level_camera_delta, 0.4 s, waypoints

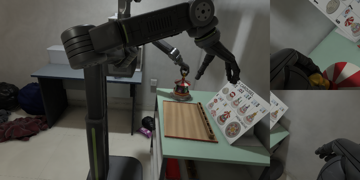R 251 199 493, 0 100 0, 100 0 -4, 81, tips 13 -10 103, 18 89 104, 3 90 105, -11 90 102, -24 88 86. L 424 521 1325, 8 99 7, -100 8 5, 11, tips 13 -26 104, 20 -50 105, 6 -48 106, -8 -36 47, -18 -35 43. Base. Camera 720, 2 45 89, 100 -5 0

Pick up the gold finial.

R500500500 L500507500500500500490t500487496i498506497m499510495r500500500l500501501 B500500501
